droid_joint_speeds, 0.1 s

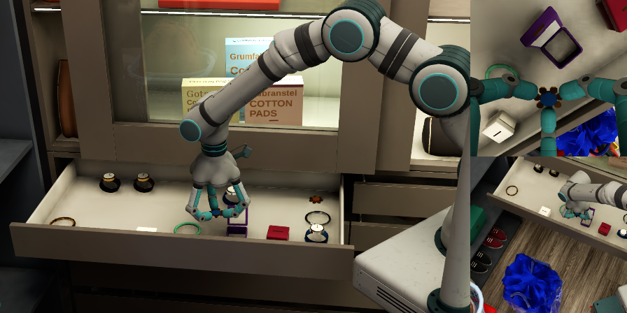R joints -27 37 17 79 0 47 -127, 601 215 86, 0 0 -100, -90 43 -1, 32, tips 0 -26 161, 22 13 160, -22 12 161. Camera -565 1025 1017, 71 -53 -48, -60 -80 -1

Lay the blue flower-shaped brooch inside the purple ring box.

[0.01, -0.10, 0.04, 0.12, -0.05, -0.05, -0.68, 0.91, 0.000, 0.000, 0.000, 0.000, 0.000, 0.000, 0.000, 0.000, 0.000]
